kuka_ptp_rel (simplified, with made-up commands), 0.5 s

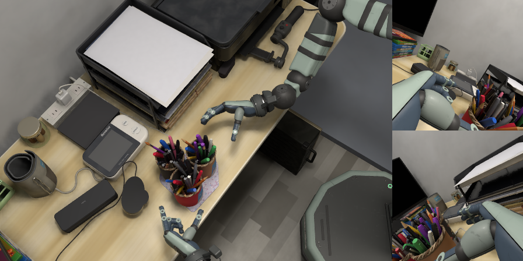R joints 76 45 53 101 -48 32 -22, 590 -114 126, 53 84 -15, 85 -53 0, 81, tips 13 -10 103, 18 89 104, 3 90 105, -11 90 102. L joints 69 34 82 49 -16 -38 -15, 675 125 139, -3 -98 -19, -100 4 -4, 60, tips 12 10 103, 12 -88 104, 6 -36 62, -8 -33 55. Torso joints 683. Camera 546 407 1192, 9 -43 -90, -100 -6 -7

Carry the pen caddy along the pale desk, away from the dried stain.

R: PTP_REL {A1 -5.95, A2 -5.23, A3 1.86, A4 -8.22, A5 -2.78, A6 -1.27, A7 0.71}
L: PTP_REL {A1 -8.72, A2 -8.71, A3 5.74, A4 -12.28, A5 -3.90, A6 -4.01, A7 0.84}
L: GRIP(59.9)
